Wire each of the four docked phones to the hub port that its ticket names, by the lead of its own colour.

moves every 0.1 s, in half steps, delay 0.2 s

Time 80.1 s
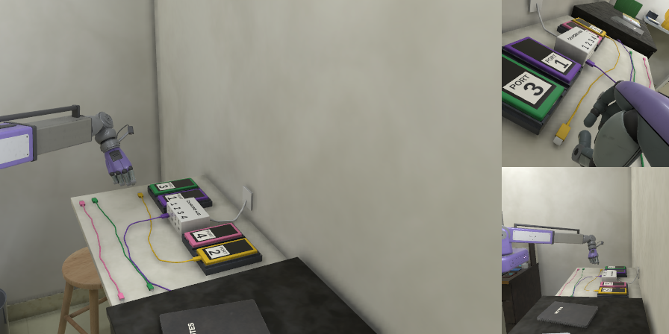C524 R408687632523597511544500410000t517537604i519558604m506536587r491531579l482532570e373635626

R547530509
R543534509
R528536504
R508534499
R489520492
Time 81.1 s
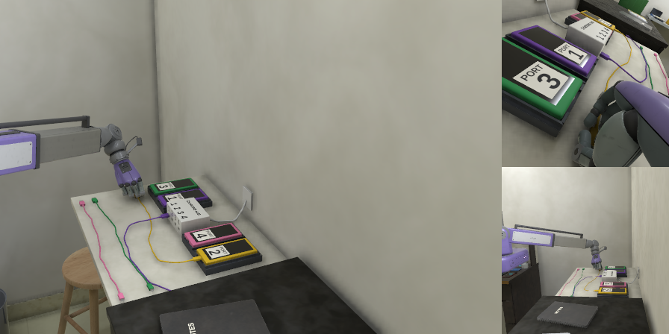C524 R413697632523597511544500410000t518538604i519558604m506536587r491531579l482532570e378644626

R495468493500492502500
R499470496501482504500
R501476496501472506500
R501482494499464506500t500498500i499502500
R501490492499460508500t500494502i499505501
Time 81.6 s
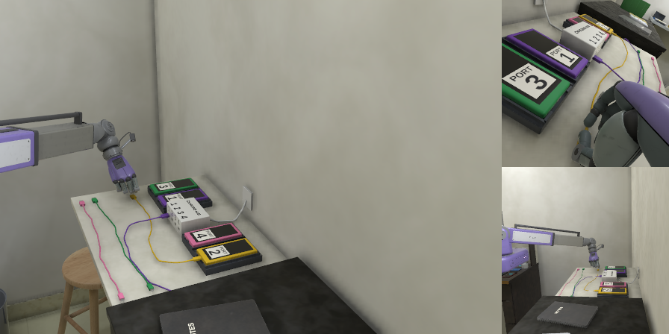C524 R410692630521597513550501413000t518537604i519558604m506536587r491531579l482532570e374639623

R499492492499458508500t500492501i499508502
R499494492499460506500t500493501i499507501
R499494494497460506500i499505501
R499494494497460506500t500498499
R499494494497460508500
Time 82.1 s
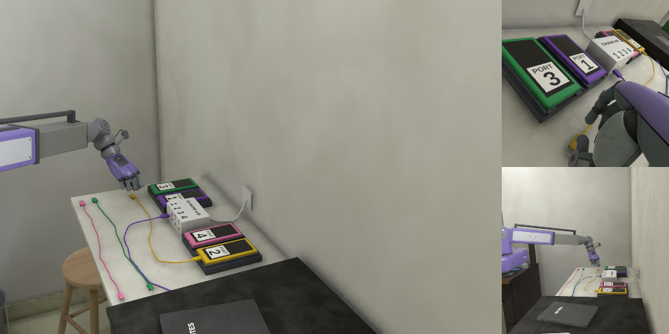C524 R410690629510598517576504435005t518530605i518565605m506536587r491531579l482532570e373635613

R499496494497460508500
R499496494497458506500
R499496494495460505500
R499496494495460505500
R499496494495460505500
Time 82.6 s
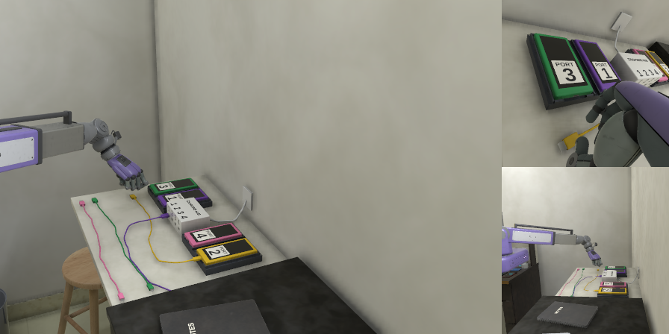C524 R409689628498599515594507465008t518528604i518567605m506536587r491531579l482532570e373633604

R499494494495458503500
R499494494493458503500
R499496496493460503500
R499496496493460503500
R497496495493460503500
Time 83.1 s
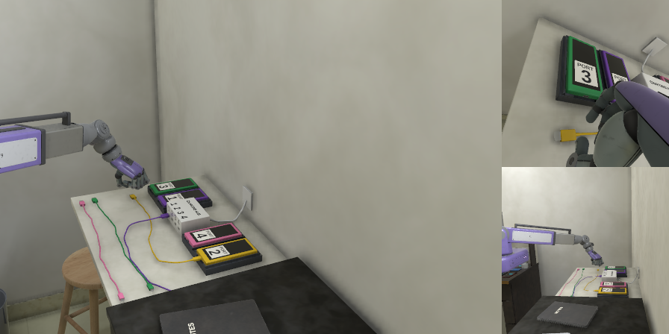C524 R408689627491599508600510497008t518528604i518567605m506536587r491531579l482532570e376632597

R497496495493460503500
R499496496494462501500
R499496496496470501500
R499496496498480502500
R499498496498490502500
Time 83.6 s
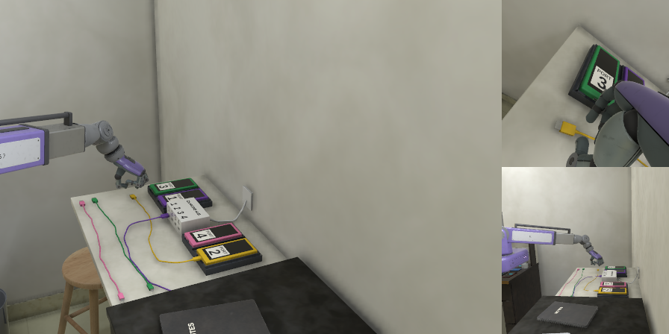C524 R408688626487599497594513531008t518528604i518567605m506536587r491531579l482532570e379630592

hold
hold
hold
R502506500500494500500
R505514505500488500500
R509524507500484500500
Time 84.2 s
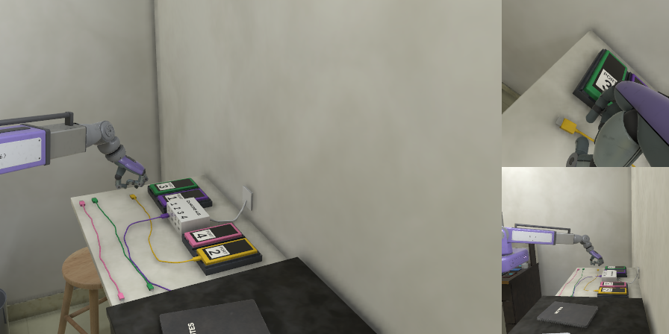C524 R408688626487599493589515543008t518528604i518567605m506536587r491531579l482532570e380630591

R509528507500484500500
R505532505500488502500
R502532500
R500524498502498500500
R500516498
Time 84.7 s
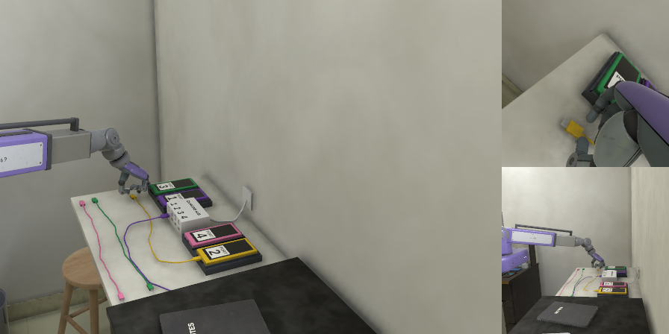C524 R409694627487599491584515553008t518528604i518567605m506536587r491531579l482532570e383635592

R500516498
R500520498
R500524498
R500528498t500502500i501498500
R500528498t500505500i501496500
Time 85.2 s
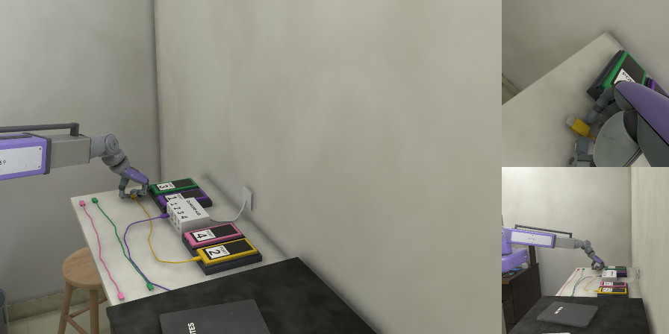C524 R409698627490599494583512554008t518528604i517568605m506536587r491531579l482532570e382639591

hold
hold
hold
hold
R500526498t500501500i501496500
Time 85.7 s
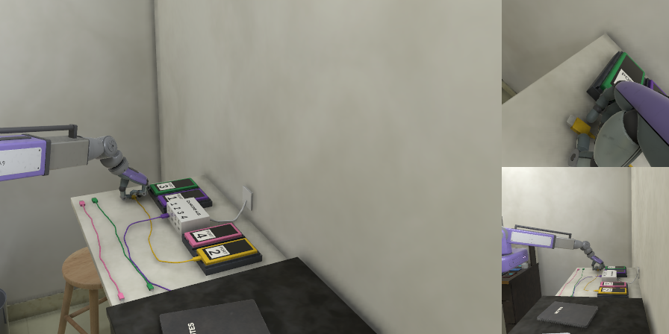C524 R409698628492600496583510554003t518533604i518567604m506536587r491531579l482532570e382640590

Rt500502500
Rt500499500i499503503
Rt500502499i499501503m501500499r500500498l500500499
Rt501507497i500497501m501498496r500499496l501499497
Rt501510495i501494499l502499496
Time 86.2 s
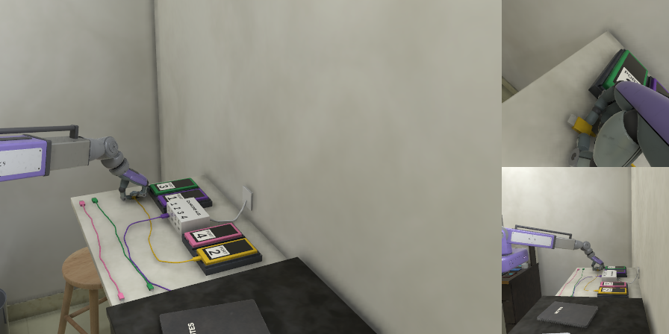C524 R409699627490599494583512554000t518533604i519560601m506536587r491531579l482532570e382640591

Rm500498496r500499496l502500496
R502518498t501511495i501493499m500498496r500499496l502500496
Rm500498496r500499496l501499496
Rm500499496r500499496l501499496
Rm500499496r500499496l501499496
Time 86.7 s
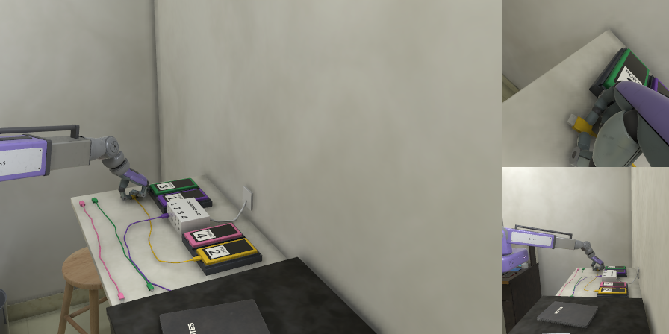C524 R409699627489599494583513554000t518534603i520559600m507534582r492530574l483531565e383640591

R502520498m500499496r500499496
Rm500499496r500499496l500500498
Rm500499496r500499496l500500498
hold
Rm500500497r500500496l500501499
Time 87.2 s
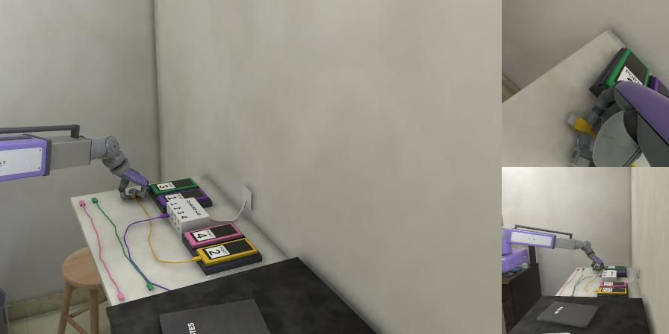C524 R409699627488599493583513554000t518535603i519560600m507532576r492529570l484530560e383640591

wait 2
R502506498t501513493i501490497m500501498r500501497l501500500
R502492498
R502476498
R503464496t501514492i502489495
R504456490500508500500i502488493
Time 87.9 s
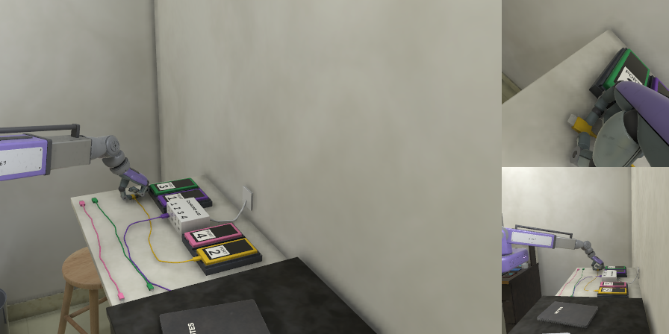C524 R409699627488599493583514554000t518535604i519560602m507532570r492529565l483531557e383639591

R507460483500516500500
R512466474500528500500
R516476464500536500500
R516482462500540500500
R518484462500540500500
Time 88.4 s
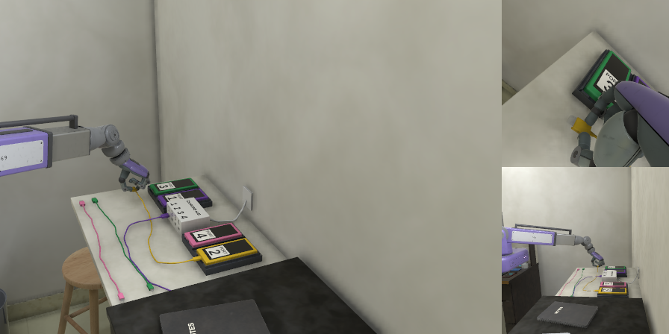C524 R411690625487599494588515545000t517535604i519560603m507532570r492529564l483531556e383631590

R518484460500540500500
R519486458500540500500
R517488458500540500500
R518488460500540498500
R518490460500540498500
